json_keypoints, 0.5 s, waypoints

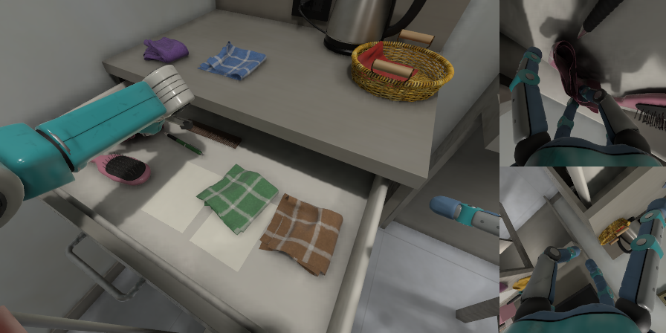R 345 -130 237, 77 18 -61, 59 15 79, 16, tips 0 -15 123, 96 0 109, 0 15 123, -96 0 108. L 385 516 43, -1 75 -66, -13 -66 -74, 0, tips 0 2 124, 75 0 122, 0 -10 128, -83 0 119. Base. Head 31 49. Camera 143 41 411, 56 34 -75, 52 -85 0
{"right": {"points": [252.9, -152.1, 310.8, 334.4, -132.7, 223.1, 356.0, -127.3, 251.9], "thumb": [0.0, -14.9, 123.3], "index": [95.5, 0.0, 109.2], "middle": [0.0, 14.9, 123.3], "ring": [-96.5, 0.0, 108.3]}, "left": {"points": [386.4, 426.5, 122.5, 384.1, 509.6, 35.4, 386.6, 522.8, 50.2], "thumb": [0.0, 1.7, 123.9], "index": [75.5, 0.0, 121.7], "middle": [0.0, -9.8, 127.7], "ring": [-82.9, 0.0, 118.9]}, "base": [0.0, 0.0, 0.000], "head": [0.548, 0.849]}

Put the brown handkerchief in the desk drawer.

{"right": {"points": [252.8, -152.2, 310.9, 334.4, -132.7, 223.2, 355.9, -127.4, 252.0], "thumb": [0.0, -15.3, 123.1], "index": [96.7, 0.0, 108.6], "middle": [0.0, 14.9, 122.6], "ring": [-96.6, 0.0, 108.7]}, "left": {"points": [366.6, 428.2, 124.3, 364.1, 507.2, 33.5, 367.6, 521.0, 47.6], "thumb": [0.0, -14.5, 113.0], "index": [75.8, 0.0, 121.9], "middle": [0.0, 20.2, 108.1], "ring": [-85.3, 0.0, 116.9]}, "base": [0.1, 0.0, 0.000], "head": [0.546, 0.846]}
